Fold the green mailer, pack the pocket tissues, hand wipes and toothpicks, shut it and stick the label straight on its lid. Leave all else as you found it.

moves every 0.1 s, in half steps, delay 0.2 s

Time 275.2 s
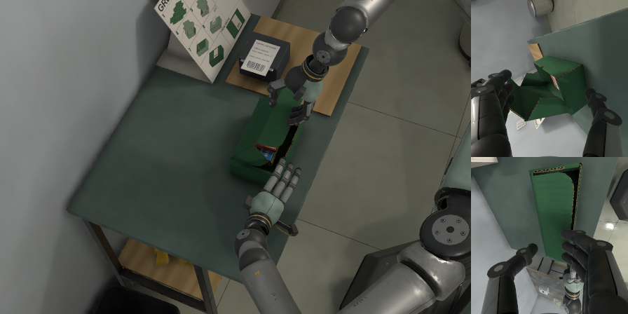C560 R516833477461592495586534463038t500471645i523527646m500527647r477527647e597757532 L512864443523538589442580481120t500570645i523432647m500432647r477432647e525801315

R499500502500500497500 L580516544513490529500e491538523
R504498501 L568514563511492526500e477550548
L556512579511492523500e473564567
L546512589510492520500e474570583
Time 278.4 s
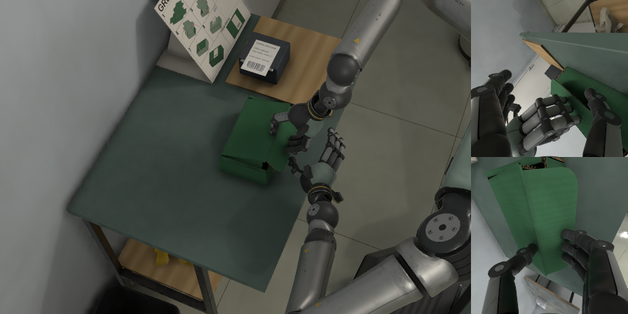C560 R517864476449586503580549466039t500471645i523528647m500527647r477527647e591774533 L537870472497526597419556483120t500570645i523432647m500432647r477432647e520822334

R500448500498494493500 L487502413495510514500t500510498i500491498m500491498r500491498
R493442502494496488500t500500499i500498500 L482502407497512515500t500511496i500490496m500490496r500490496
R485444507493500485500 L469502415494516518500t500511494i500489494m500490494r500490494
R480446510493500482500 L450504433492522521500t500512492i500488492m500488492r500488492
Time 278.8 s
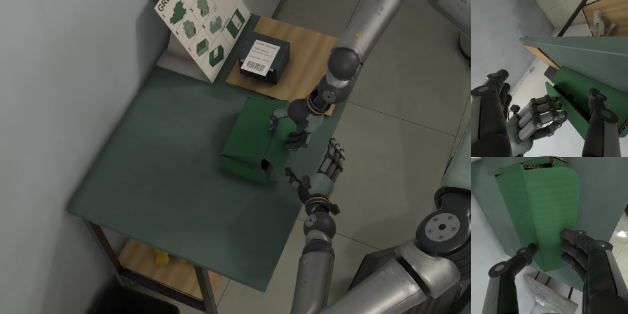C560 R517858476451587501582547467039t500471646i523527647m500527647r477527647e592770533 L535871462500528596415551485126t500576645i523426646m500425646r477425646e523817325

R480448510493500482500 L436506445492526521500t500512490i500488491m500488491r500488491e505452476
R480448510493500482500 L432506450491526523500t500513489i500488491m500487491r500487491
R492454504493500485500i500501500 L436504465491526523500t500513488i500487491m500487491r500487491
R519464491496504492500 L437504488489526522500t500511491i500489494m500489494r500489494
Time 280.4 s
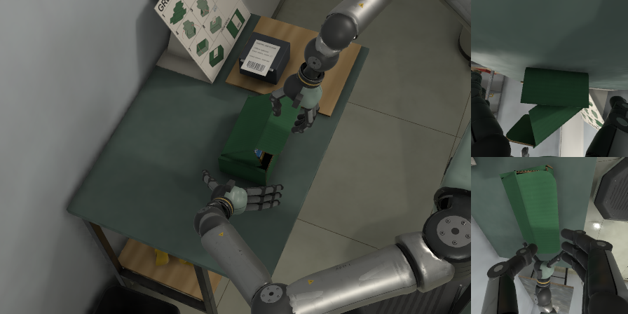C560 R520837474471596494589524461039t500471645i523527647m500527647r477527647e594758529 L489878454530557576407500537126t500601626i523399629m500399629r477399629e510798342

L515504533
L510502517
hold
hold
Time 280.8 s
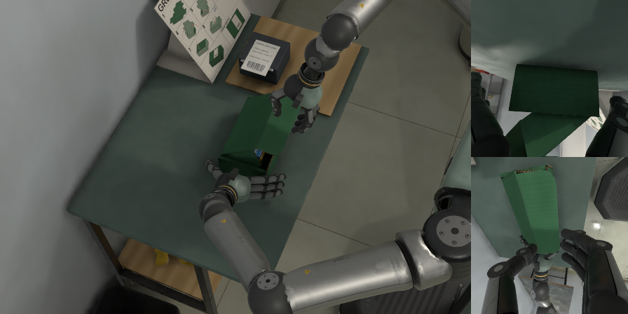C560 R520837474471596494589524461039t500471645i523527647m500527647r477527647e594757529 L492879463530557576407500537126t500601626i523399629m500399629r477399629e509800348

Lt500496503i500503501m500503502r500503502
Lt500493506i500507503m500507504r500507504
Lt500490509i500510506m500511507r500511507
Lt500488509i500509506m500512507r500512507
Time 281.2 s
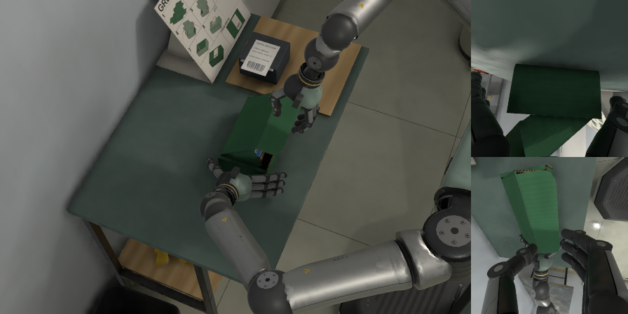C560 R520837474471596494589524461039t500471645i523527647m500527647r477527647e594757529 L492879463530557576407500536126t500601627i523399630m500399630r477399630e509800348

Lt500488509i500510507m500512508r500512508
Lt500487509i500511508m500510507r500510507
Lt500489507i500512508m500510507r500510507
Lt500503498i500512507m500511507r500511507
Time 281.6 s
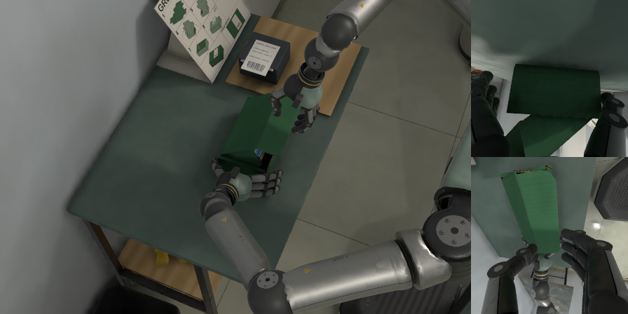C560 R520837474471596494589524461039t500471645i523527647m500527647r477527647e594757529 L492879463530557576407500536126t500590636i523411637m500412638r477412638e509800348

Li500512505m500512505r500512505
Li500512502m500512503r500501500
Li500511501m500512501
Li500505500m500505500r500495498
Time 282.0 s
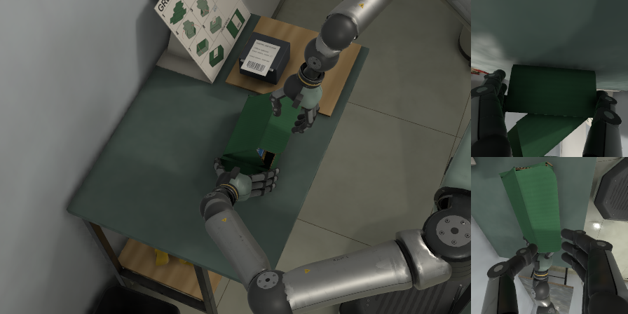C560 R520837474471596494589524461039t500471645i523527647m500527647r477527647e594757529 L492879463530557576407500536126t500586639i523425646m500424646r477423645e509800348

Lt500501499i500504500m500499500
Lt500494503i500501500m500500501r500502501
Lt500488507i500505501m500505501r500507503
Lt500486508i500506501m500508501r500508504
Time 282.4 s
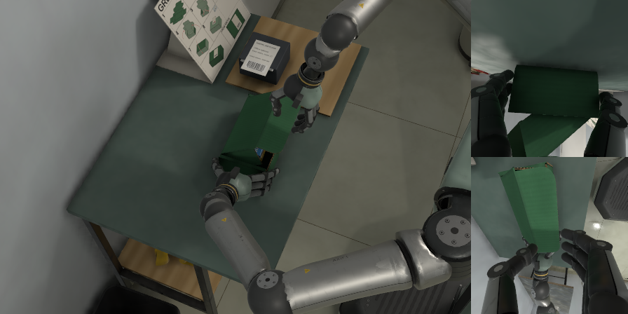C560 R520837474471596494589524461039t500471645i523527647m500527647r477527647e594757529 L492879463530557576407500536126t500590636i523435647m500432647r477421644e509800348

Li500507501
Lt500484508i500513501m500512501r500510503
L508498499i500514501m500513501r500508502
L518498496500502500500t500485507
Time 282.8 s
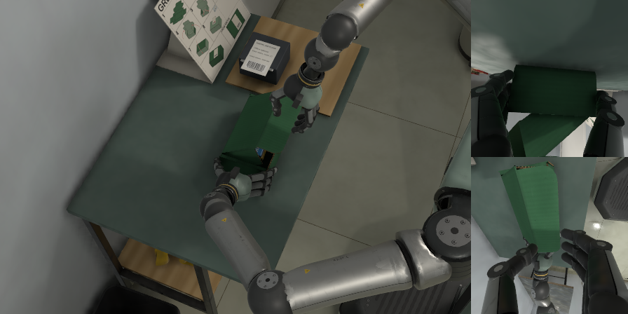C560 R520837474471596494589524461039t500471645i523527647m500527647r477527647e594757529 L492879463529557577407500536126t500585640i523436647m500435647r477427647e509800348

L525498493500504500500t500485507i500502501m500504501r500505501
L526498492500506500500t500490504r500505499
L524498491t500492503r500504499
L527498490500504500500
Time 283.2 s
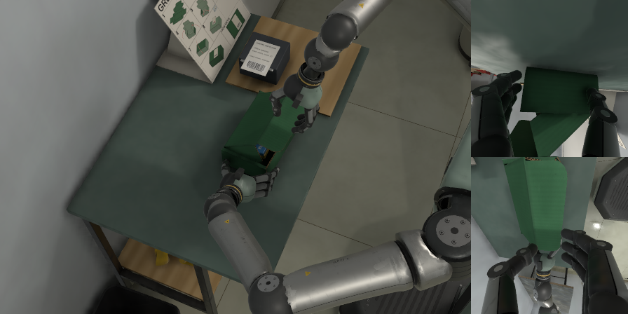C560 R520837474471596494589524461039t500471645i523527647m500527647r477527647e594757529 L496879462531557576407500538109t500571647i523446648m500445648r477436649e509800347

L519498494
hold
hold
hold
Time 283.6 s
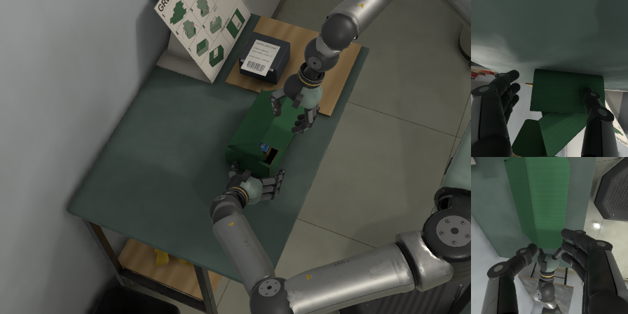C560 R520837474471596494589524461039t500471645i523527647m500527647r477527647e594757529 L499879460533557575408500540104t500565649i523443648m500443648r477439648e510800344

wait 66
L477482488496500489500i500508499m500507499
L451466476491500478500t500492502i500511499m500510499r500504501
L445462484487496473500t500481504i500515500m500514500r500509502
L455470497486490472500t500477502i500514499m500513499r500512501
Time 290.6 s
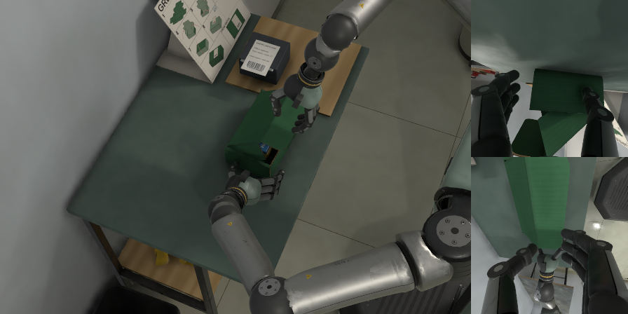C560 R520837474471596494589524461039t500471645i523527647m500527647r477527647e594757529 L497878459534557575408503540103t500565649i523445648m500444648r477439648e510799345

L462478507486486472500t500510494i500494499m500495499r500497498
L466480509489486472500t500515493r500496497
L465480507487484471500t500513494r500498498
L468480506486484472500t500500497i500495500
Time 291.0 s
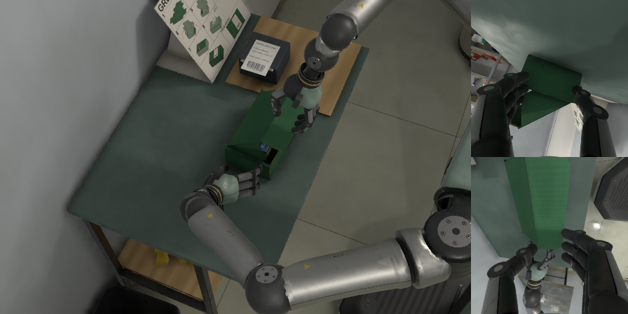C560 R520837474471596494589524461039t500471645i523527647m500527647r477527647e594757529 L487872458542556572409526533074t500549651i523459647m500457647r477448649e508797351

L473482510487484473500t500493499r500504500
L478482513487484473500t500493499
L487484521487484473500
L494486528487486473500
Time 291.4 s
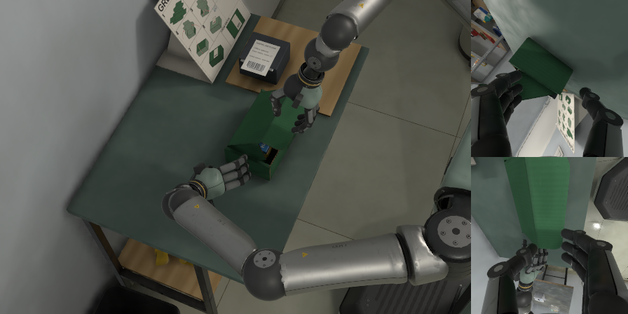C560 R520837474471596494589524461039t500471645i523527647m500527647r477527647e594757529 L479868459545553572414548519094t500559646i523447647m500448646r477445647e507798359

L497490530486486472500
L497490530486484472500
L497490530487484473500
L497490530489484472500
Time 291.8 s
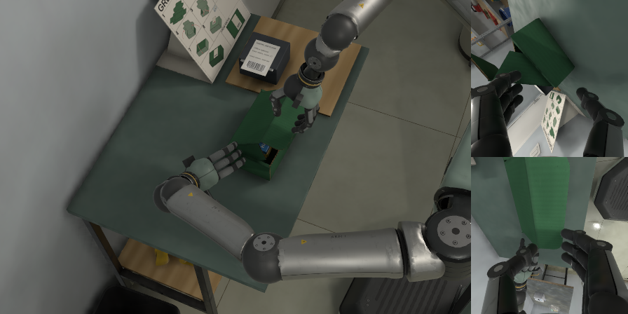C560 R520837474471596494589524461039t500471645i523527647m500527647r477527647e594757529 L477865464548550572425566504090t500555645i523447647m500447646r477447647e506799368

L498490533489484472500
L503492540486484472500
L512494554487484473500
L523494567489486474500
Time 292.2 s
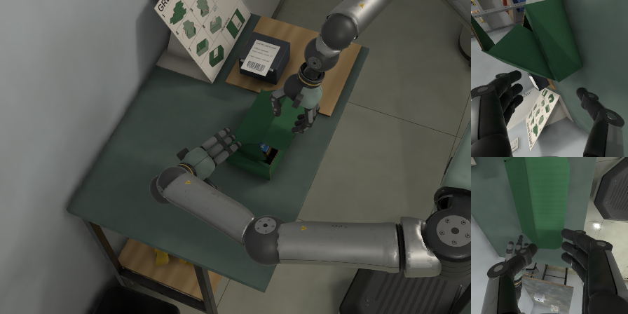C560 R520837474471596494589524461039t500471645i523527647m500527647r477527647e594757529 L475864471550546573442581489089t500555645i523447647m500447646r477447647e507801378

L530496567491490481500
L534496565494492488500
L536498559
L538498553
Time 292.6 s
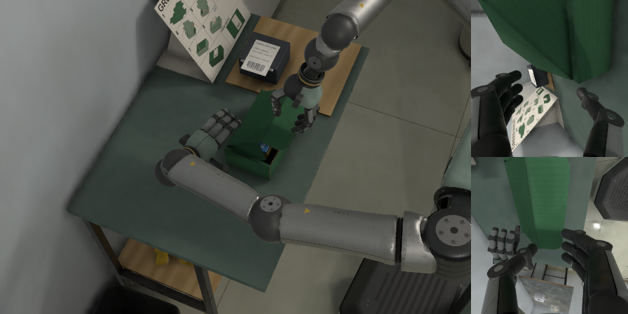C560 R520837474471596494589524461039t500471645i523527647m500527647r477527647e594757529 L479863485552543574460589477089t500555645i523447647m500447646r477447647e510803391

L533498529
L528498503
L524498488500498500500
L523498482500498500500
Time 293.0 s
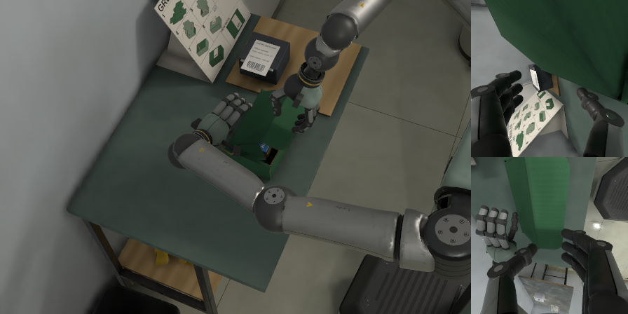C560 R520837474471596494589524461039t500471645i523527647m500527647r477527647e594757529 L486863496551542575462589475090t500555645i523447647m500447646r477447647e512805395

L520498483500496500500
L522498484500496500500
L522500484500496500500
L519498484500496500500
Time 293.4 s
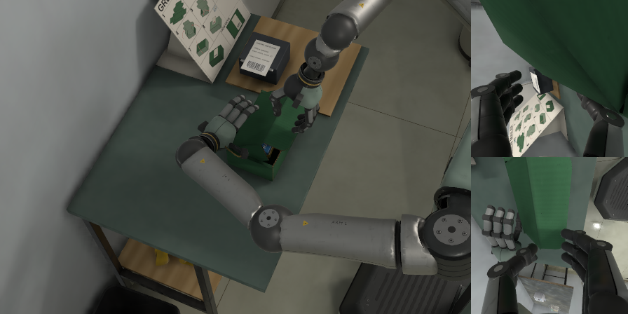C560 R520837474471596494589524461039t500471645i523527647m500527647r477527647e594757529 L490863493549543576463589474090t500555645i523447647m500447646r477447647e510808385

L513496489
hold
hold
hold
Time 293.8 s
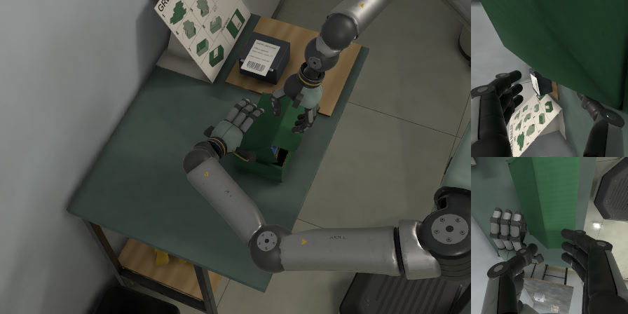C560 R520837474471596494589524461039t500471645i523527647m500527647r477527647e594757529 L493863490547543577464589473090t500555645i523447647m500447646r477447647e509812377

hold
hold
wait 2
R501526496506498495500t500496500i500504500m500503500r500504500e480502480 L500496503496494492500
R502552491510496490500t500494500i500506500m500506500r500506500e466496462 L495496506490490483500
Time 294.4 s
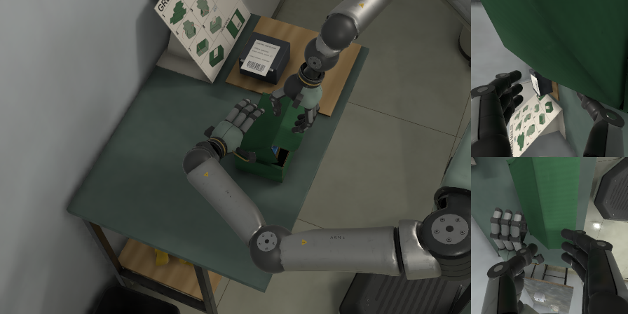C560 R520837474471596494589524461039t500471645i523527647m500527647r477527647e594757529 L493863490548543577464589473090t500555645i523447647m500447646r477447647e509812377

R499552492510496490500e469496465 L491498506487488478500
R497536498 L491496506487488481500
R500528500 L498498503491492488500
R504522501502500504500
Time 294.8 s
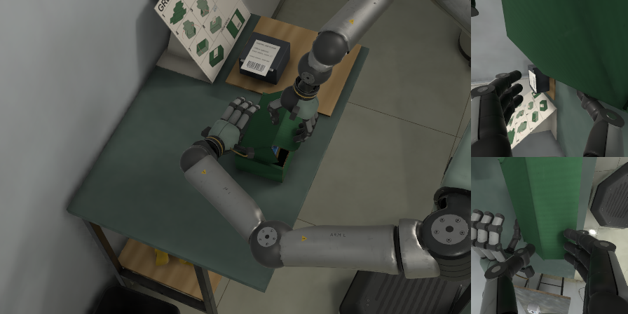C560 R520846473477597499591521465048t500467645i523532647m500532647r477532647e589756524 L491863491547542577477591464090t500555645i523447647m500447646r477447647e510812380

R508522499506500512500
R508520499509500519500i500501500
R506518499508500523500e502522514 L503498500
R503516500509500524500e499524512
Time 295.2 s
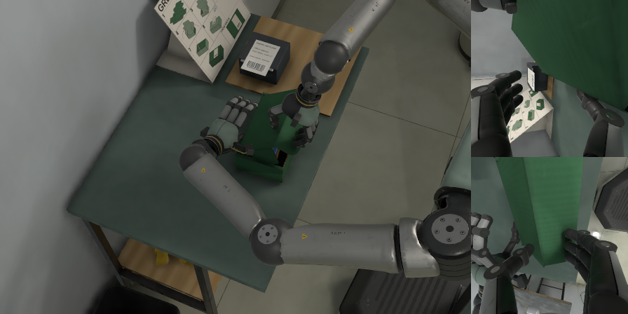C560 R520851473472596502590527465050t500466645i523533647m500533647r477533647e587759524 L491863492547543577481590462090t500555645i523447647m500447646r477447647e510811381

R499514502508500523500
R493514502507500520500
R488514506505500514500i500499500
R485514507i500498500
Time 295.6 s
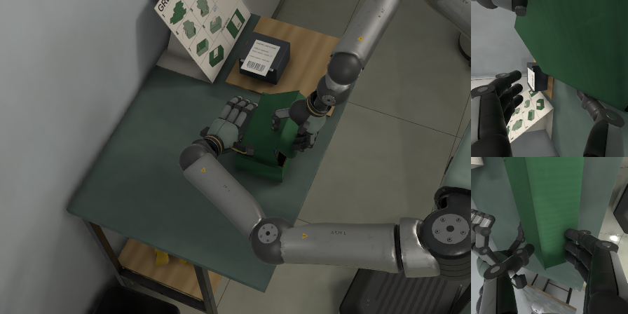C560 R520855473456589507584544467050t500466645i523534647m500533647r477533647e588762526 L491863492547543577481590462090t500555645i523447647m500447646r477447647e510811381

R481516509498500493500
R480518507493500485500i500497500
R485522507492500484500 Lt500499500
R495524504493500485500i500496499m500499500
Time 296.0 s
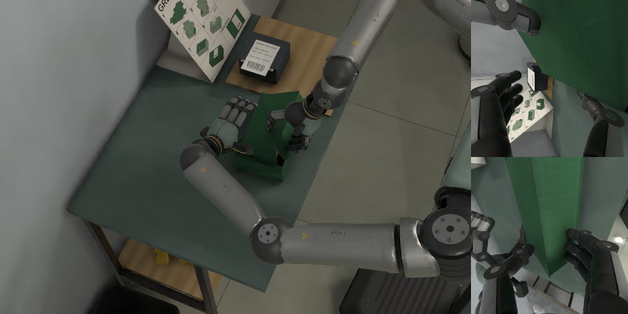C560 R516858474457590508584543467050t500466645i523535647m500534647r477533647e586765525 L491863492547543577481590462090t500555645i523447647m500447646r477447647e510811381

R502524501495500486500
R506522499496500489500
R506518499i500497500
R506516499i500499501
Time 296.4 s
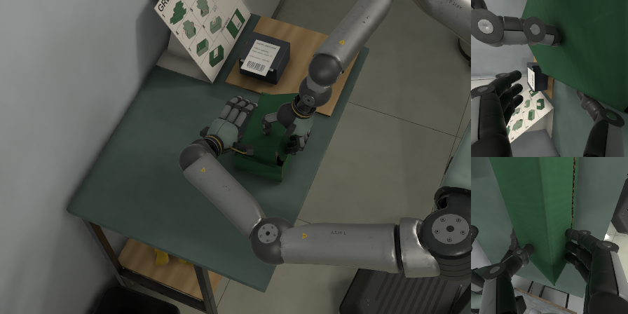C560 R515863475466594504588533465052t500465644i523533646m500534647r477534647e585768524 L490863492547543577480590462090t500555645i523447647m500447646r477447647e510811381

Rt500505500m500498500r500497499
Rt500507500i500498501m500497500
R504512501500498497500i500497500
R506504499502498504500
R508496499504498511500m500498500 Lt500499501
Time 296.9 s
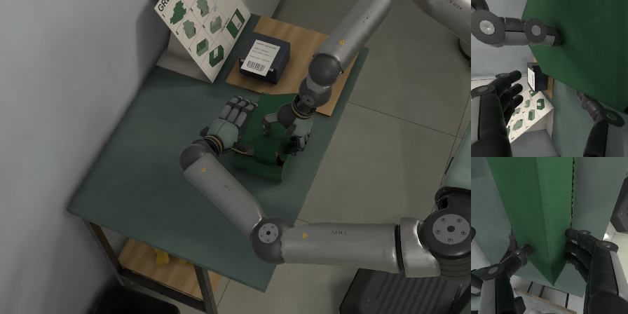C560 R515863474466594503588533465053t500463644i523533646m500533647r477533646e584769525 L491863492547543577480590462089t500555645i523447647m500447646r477447647e510811381

R504492501504500511500
R498490503
R492494504500498497500i500495499m500497499r500497500
R486502505496498492500i500497499r500498500
